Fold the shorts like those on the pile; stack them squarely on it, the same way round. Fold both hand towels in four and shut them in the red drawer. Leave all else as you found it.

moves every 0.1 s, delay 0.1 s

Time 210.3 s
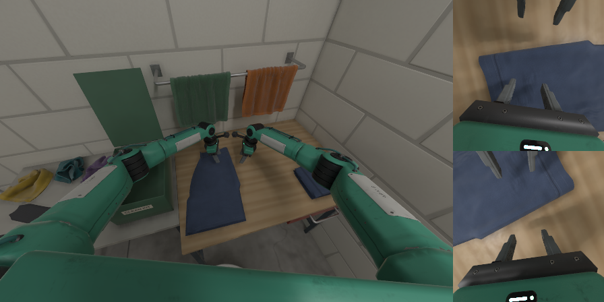C547 R522672398474597502506500600055e585596320 L489672400526597499494501400055e421599327

B521465543
B527457553
B530452559
B530452559
B528456556
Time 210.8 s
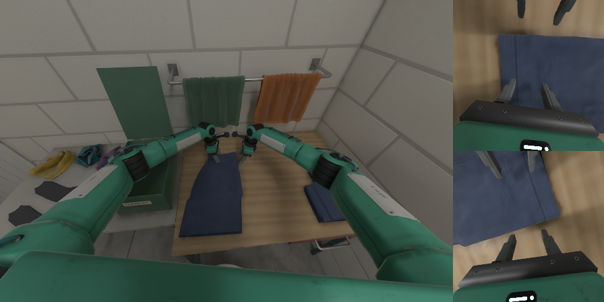C547 R521672398474596501506500600055e582596316 L489672400525597499494500400055e419599327

B525461550
B519470539
B511481525
B504493510
hold
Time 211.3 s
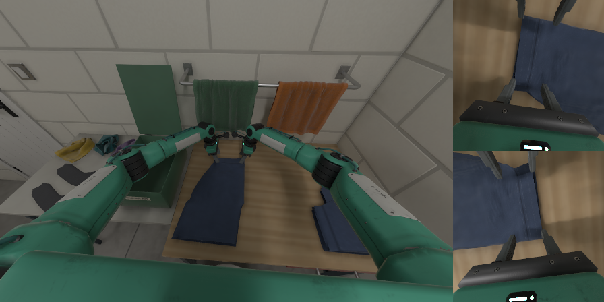C547 R520673397474596501506501600055e583595318 L488672399525597499494500400055e418599325

hold
hold
hold
hold
hold
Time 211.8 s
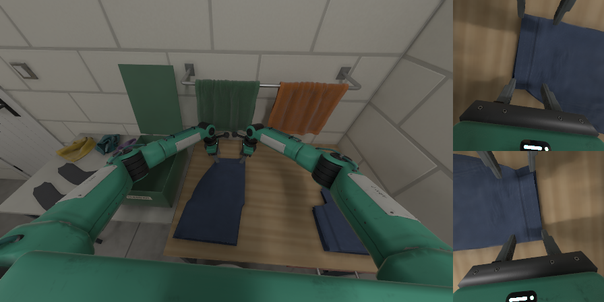C547 R521672397474597501506500600055e584595319 L489672400525597499494500400055e420599326

hold
hold
hold
R501501500500500500505 L500501500500500500505
R501503501 L501503501
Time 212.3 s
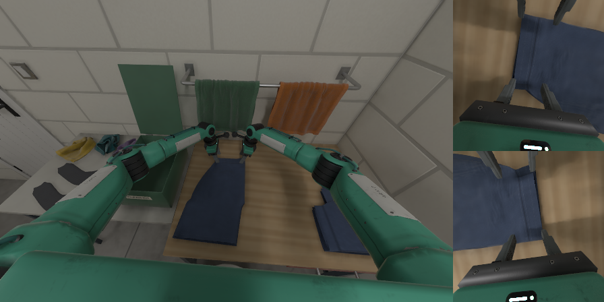C547 R521673398474597501506500600056e583596319 L489672400525597499494500400057e420599327

R501505502 L501505503
R501506503 L502507504
R502509503 L502509504
R502511502 L501511503500501500500
R501512501 L502512501
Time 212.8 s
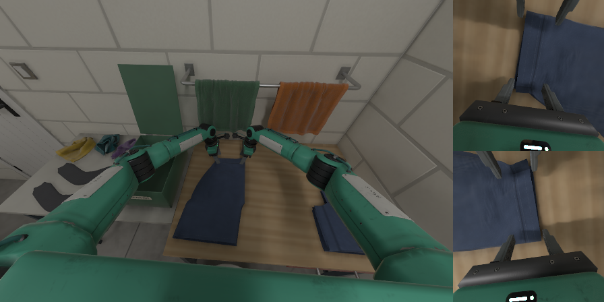C547 R522677400474596501506500600060e579597319 L489677402526597498493500400060e426600327

R501512501501501499500 L501512500500500500500
R500511500 L501510500
R499509499500500500500 L501509499
R501506499 L500507499
R500504499 L501504499
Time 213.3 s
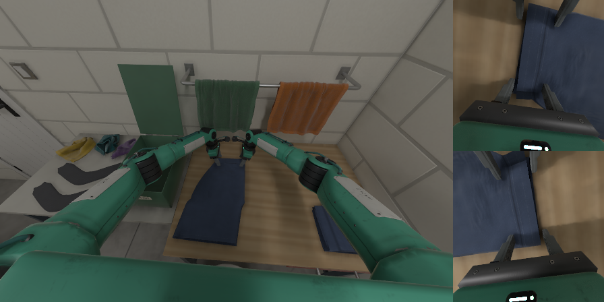C547 R522683401474597501507500600060e574599319 L490683403526597498493500400060e430602326

R500501498 L501501499
hold
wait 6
L500499498
R500500498 L500500498
R500501498 L500502498
